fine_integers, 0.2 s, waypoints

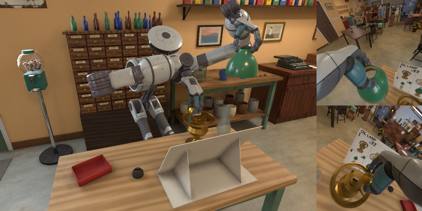R 634 -120 244, 0 0 -100, 96 -28 0, 45, tips 22 22 153, 30 88 154, 6 88 155. L 676 169 533, 20 -32 -93, -86 -51 0, 55, tips 21 -20 153, 30 -94 155, 5 -95 154. Camera 1325 -767 676, -78 48 -41, 52 85 -1
63414,-11997,24350,-25149,-18767,40,4537,2155,2244,15324,3024,8800,15422,602,8841,15490,67629,16860,53313,25315,-14403,4993,5485,2118,-1960,15331,2982,-9431,15458,549,-9539,15420

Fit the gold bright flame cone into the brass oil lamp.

63325,-9068,24342,-25029,-18859,34,3039,2252,3764,15108,2996,7882,15243,615,8224,15339,67581,16814,53470,25306,-14405,5011,3999,2431,-4474,14915,2916,-7773,15148,560,-8626,15163
